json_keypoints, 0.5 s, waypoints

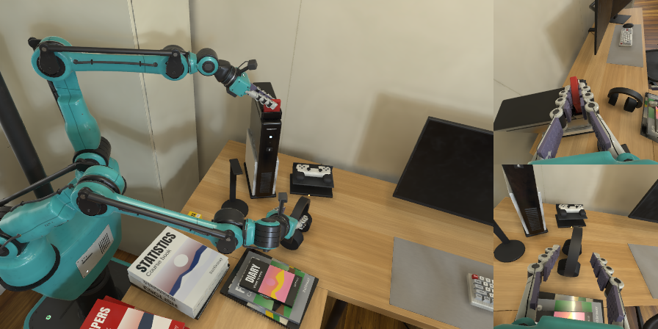R 741 226 215, 12 82 -56, 99 -14 0, 64. L 568 476 447, 72 38 -58, 47 -89 0, 13. Camera 825 -542 1096, -23 71 -67, 94 34 5
{"right": {"points": [726.9, 127.9, 282.0, 699.8, 232.1, 214.6, 782.5, 220.2, 214.7]}, "left": {"points": [481.9, 430.6, 516.7, 575.7, 461.6, 446.8, 560.6, 490.4, 446.9]}}

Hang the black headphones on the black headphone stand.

{"right": {"points": [726.8, 127.9, 282.1, 699.7, 232.1, 214.6, 782.4, 220.3, 214.7]}, "left": {"points": [481.9, 429.8, 516.7, 583.0, 447.1, 446.7, 553.3, 503.5, 446.8]}}
